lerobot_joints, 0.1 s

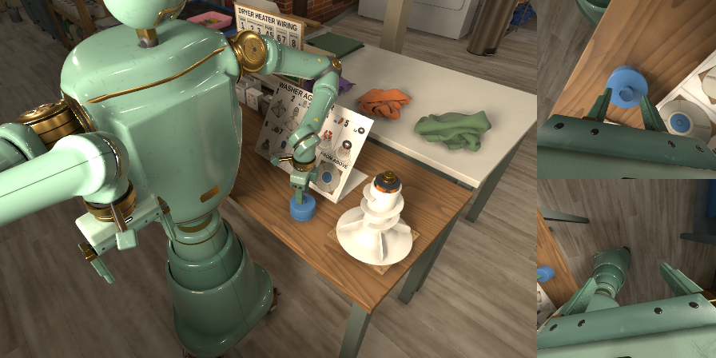R joints 112 64 -90 138 -112 117 -145, 309 -242 369, 0 0 -100, 0 -100 0, 110. L joints 31 67 -69 135 74 -94 -61, 249 267 88, 0 -1 -100, -38 92 0, 50. Torso joints 378. Base. Camera 723 -303 850, -54 49 -68, 70 71 -5
{"right_j1.pos": 111.8, "right_j2.pos": 64.5, "right_j3.pos": -89.6, "right_j4.pos": 138.3, "right_j5.pos": -112.5, "right_j6.pos": 116.5, "right_j7.pos": -144.5, "right_grip.pos": 100, "left_j1.pos": 30.7, "left_j2.pos": 67.2, "left_j3.pos": -69.0, "left_j4.pos": 135.2, "left_j5.pos": 74.2, "left_j6.pos": -94.3, "left_j7.pos": -61.5, "left_grip.pos": 45, "t1.pos": 378.3, "forward.pos": 0.0, "left.pos": 0.0, "turn_left.pos": 0.0}

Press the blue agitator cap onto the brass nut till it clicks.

{"right_j1.pos": 111.8, "right_j2.pos": 64.5, "right_j3.pos": -89.6, "right_j4.pos": 138.3, "right_j5.pos": -112.5, "right_j6.pos": 116.5, "right_j7.pos": -144.5, "right_grip.pos": 100, "left_j1.pos": 29.2, "left_j2.pos": 66.0, "left_j3.pos": -69.6, "left_j4.pos": 132.6, "left_j5.pos": 71.3, "left_j6.pos": -91.9, "left_j7.pos": -63.2, "left_grip.pos": 45, "t1.pos": 378.3, "forward.pos": 0.1, "left.pos": 0.0, "turn_left.pos": 0.0}
